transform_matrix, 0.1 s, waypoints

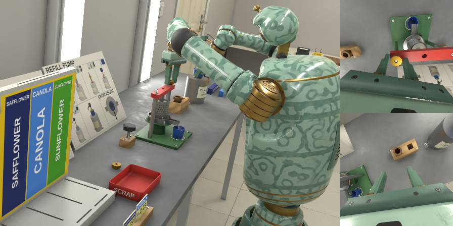R 515 -288 213, 42 -2 -91, -5 -100 0, 56. L 543 -55 210, 0 0 -100, 15 99 0, 37. Base. Camera -173 1468 639, 39 -86 -32, -88 -46 15
right matrix: 0.905 -0.049 0.422 0.515 -0.044 -0.999 -0.023 -0.288 0.423 0.002 -0.906 0.213; gripper: 0.056
left matrix: -0.988 0.152 0.000 0.543 0.152 0.988 0.005 -0.055 0.001 0.005 -1.000 0.210; gripper: 0.037
base: 0.000 0.000 0.000

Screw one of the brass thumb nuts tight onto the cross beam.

right matrix: 0.904 -0.037 0.425 0.514 -0.031 -0.999 -0.021 -0.288 0.426 0.006 -0.905 0.213
left matrix: -0.982 -0.190 -0.002 0.544 -0.190 0.982 0.004 -0.055 0.001 0.004 -1.000 0.211
base: 0.000 -0.001 0.000
